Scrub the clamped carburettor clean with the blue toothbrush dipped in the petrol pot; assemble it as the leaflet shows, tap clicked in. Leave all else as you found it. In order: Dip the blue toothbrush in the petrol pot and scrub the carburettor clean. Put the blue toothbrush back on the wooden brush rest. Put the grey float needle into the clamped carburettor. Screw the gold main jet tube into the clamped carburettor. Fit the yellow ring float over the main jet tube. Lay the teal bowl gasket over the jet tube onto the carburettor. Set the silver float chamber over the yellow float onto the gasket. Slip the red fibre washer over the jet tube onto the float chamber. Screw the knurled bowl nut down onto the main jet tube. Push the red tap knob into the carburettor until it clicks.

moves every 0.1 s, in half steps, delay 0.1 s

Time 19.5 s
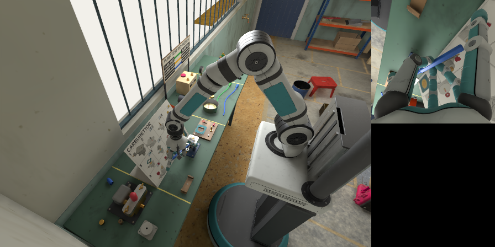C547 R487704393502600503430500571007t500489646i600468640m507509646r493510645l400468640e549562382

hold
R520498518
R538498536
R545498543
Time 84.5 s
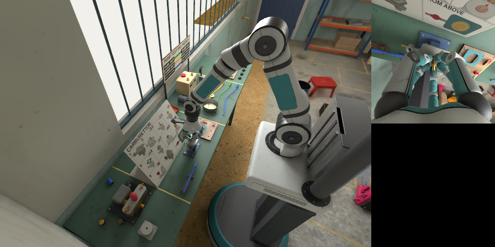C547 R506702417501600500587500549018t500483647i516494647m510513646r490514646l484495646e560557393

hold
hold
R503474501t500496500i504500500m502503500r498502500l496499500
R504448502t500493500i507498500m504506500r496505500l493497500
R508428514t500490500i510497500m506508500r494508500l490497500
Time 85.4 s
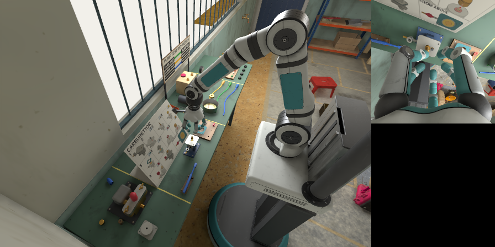C547 R509686427500600500586500551046t500468647i529490646m518525646r482525646l471490646e572552392

R539520600500496500500
R538522598500494500500i501500500
R537522597
R539522596502496499500
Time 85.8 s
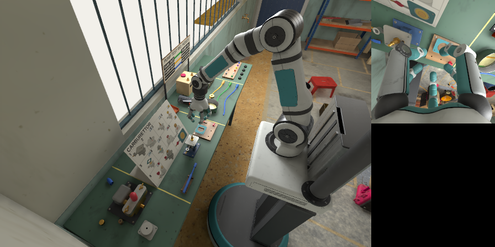C547 R517690448500600499584501554054t500465647i533489646m520528646r479529646l467489646e570555404

R539524596502496499500
R537524597502496499500
R537522597503496501500
R537522597503494501500
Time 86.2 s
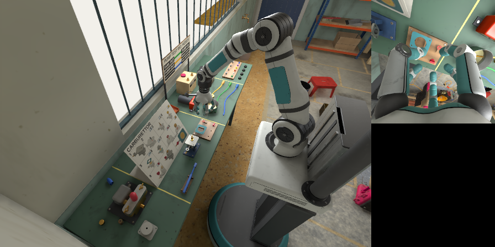C547 R525696470501600499582500557054t500465647i533489646m520528646r479529646l467489646e570562416

R538522594
R536522595502496499500
R536522595502494499500
R536522595
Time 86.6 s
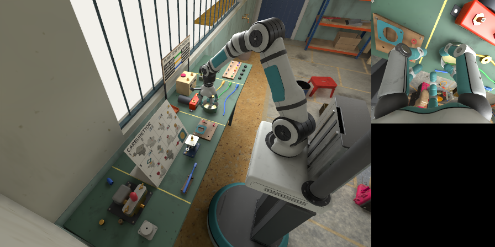C547 R533701491501600499580500560054t500465647i533489646m520528646r479529646l467489646e571570429

R536522595501496502500
R536522595501496502500
R538520594502496499500
R538520594502494499500
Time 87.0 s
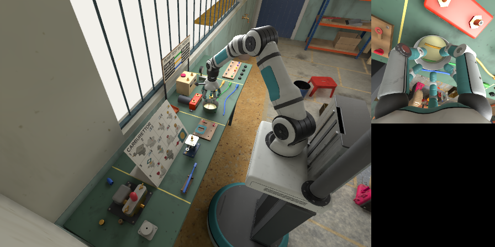C547 R541706513500600499578500562054t500465647i533489646m520528646r479529646l467489646e573583441

R536522595
R535522593503496501500
R533520585503496501500
R525514564
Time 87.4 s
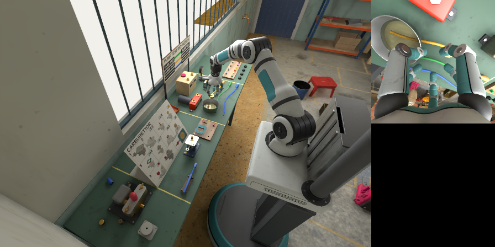C547 R549712534500600499576500565054t500465647i533489646m520528646r479529646l467489646e577599452

R519508542502498499500
R510502520
R503498505
hold
